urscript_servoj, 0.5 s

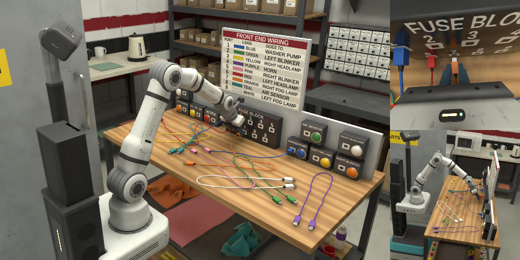R joints -1 24 101 -2 21 3, 710 14 45, 57 0 -82, 1 -100 0, 17. Torso joints 362. Base. Camera -522 -926 748, 64 65 -41, 71 -70 0
servoj([-0.0259, 0.4253, 1.7558, -0.0329, 0.3599, 0.0467])
rq_move(216)
set_torso([0.362])
set_base([0.000, 0.000, 0.0000])

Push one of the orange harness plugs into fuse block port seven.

servoj([-0.0237, 0.4527, 1.7077, -0.0279, 0.3812, 0.0402])
rq_move(255)
set_base([0.000, 0.000, 0.0003])
